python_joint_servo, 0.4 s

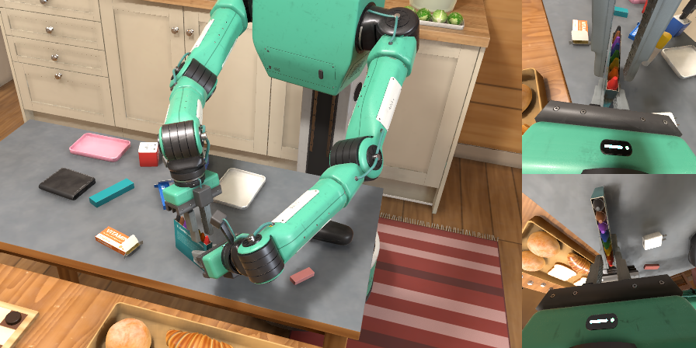R joints 73 -14 -45 35 -131 89 140, 760 106 102, 6 26 -96, -98 22 0, 24. L joints 61 11 -29 31 -91 96 -96, 758 104 42, -19 -83 -53, -97 23 0, 15. Torso joints 571. Base. Camera 1418 638 854, -70 -42 -58, -54 84 4
right.servo_j([1.271, -0.244, -0.789, 0.614, -2.293, 1.553, 2.450])
right.gripper.move(0.024)
left.servo_j([1.069, 0.190, -0.513, 0.548, -1.585, 1.672, -1.675])
left.gripper.move(0.015)
torso.move(0.571)
base.move(0.000, 0.000, 0.000)

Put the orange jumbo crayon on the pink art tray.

right.servo_j([1.267, -0.242, -0.794, 0.622, -2.297, 1.551, 2.454])
right.gripper.move(0.000)
left.servo_j([1.069, 0.190, -0.514, 0.549, -1.586, 1.671, -1.674])
left.gripper.move(0.013)
